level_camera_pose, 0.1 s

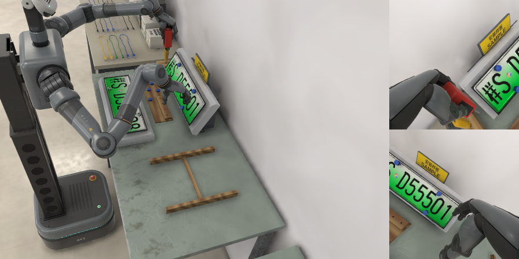R -6 943 1180, -3 100 9, 92 -1 38, 80, tips 17 -2 124, 28 95 125, 6 95 125, -17 95 121. L -70 912 1721, 0 100 0, -99 -1 -14, 34, tips 26 -19 124, 26 -72 125, 6 -67 124, -14 -43 57. Base. Camera 1209, 6 69 72, 100 -9 0
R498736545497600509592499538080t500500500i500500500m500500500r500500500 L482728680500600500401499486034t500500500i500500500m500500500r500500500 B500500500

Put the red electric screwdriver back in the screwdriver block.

L489728685499600500403500475019t502446473i498529489m500525488
